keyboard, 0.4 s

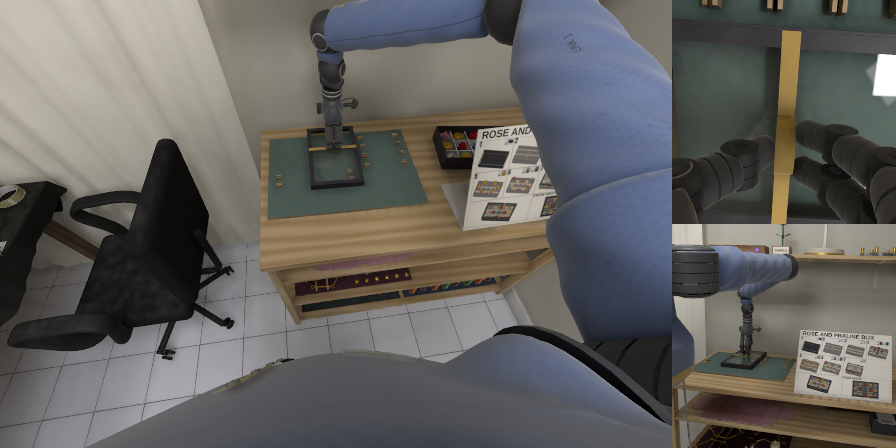R -13 658 785, 0 100 0, 11 0 -99, 10, tips 0 -16 177, 15 16 178, -15 16 178. Base. Head -6 57. Camera 718, 0 84 55, 100 0 0

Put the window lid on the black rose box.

> d1 r9 x10 thumb 0 9 -5 index 0 -8 -4 middle 0 -8 -3
